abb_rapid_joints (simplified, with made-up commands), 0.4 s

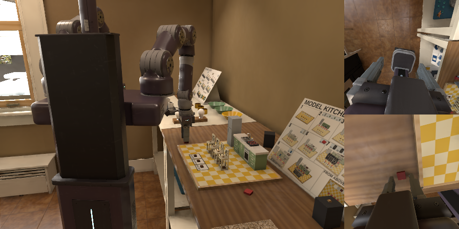R joints 20 52 23 114 1 -9 56, 325 -284 28, 0 0 -100, -97 -23 0, 40. L joints -13 38 14 100 0 27 13, 452 99 163, 0 0 -100, 0 -100 0, 94. Torso joints 814. Base. Camera -847 -325 493, 96 9 -28, 8 -100 -2
T_ROB_R: MoveAbsJ [19.5,51.6,22.9,114.3,1.4,-8.8,55.9], v10, fine, tool0;
T_ROB_R: g_MoveTo 40.4;
T_ROB_L: MoveAbsJ [-12.9,38.1,14.4,100.0,-0.1,27.5,13.1], v10, fine, tool0;
T_ROB_L: g_MoveTo 94.0;
Set_torso [814.3];
Set_base [0.0,0.0,0.0];

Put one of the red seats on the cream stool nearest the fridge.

T_ROB_R: MoveAbsJ [19.4,54.2,23.5,112.1,1.2,-9.9,56.1], v40, fine, tool0;
